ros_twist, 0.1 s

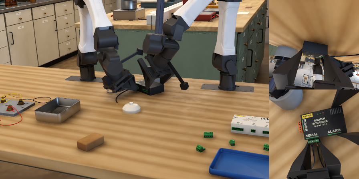R 178 -49 19, -37 24 -90, 56 83 -1, 30. L 178 41 31, -37 -57 -74, 84 -55 0, 70. Camera 1512 430 479, -89 -32 -32, -32 95 -4

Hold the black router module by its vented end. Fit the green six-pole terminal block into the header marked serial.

right_twist: {linear: {x: 0.013, y: -0.006, z: 0.000}, angular: {x: 0.00, y: 0.00, z: 0.08}}
right_gripper: {position: 0.020}
left_twist: {linear: {x: 0.006, y: -0.006, z: 0.002}, angular: {x: -0.01, y: 0.06, z: 0.08}}
left_gripper: {position: 0.059}
